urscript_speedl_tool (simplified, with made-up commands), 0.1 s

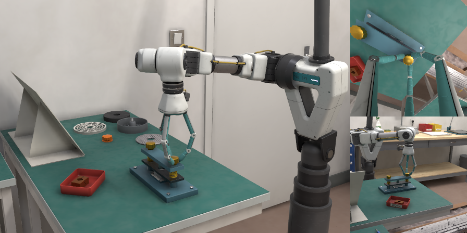R -6 498 1185, 1 100 0, 53 0 -85, 25, tips 0 -19 198, 17 4 199, -15 14 199. Camera 607, 0 30 95, 100 1 0

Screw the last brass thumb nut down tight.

speedl(in_tool([0.000, 0.000, 0.000, 0.00, 0.00, 0.00]), a=5)
rq_move(217)
set_thumb([0.000, 0.000, 0.000])
set_index([0.000, 0.000, 0.000])
set_middle([0.000, 0.000, 0.000])
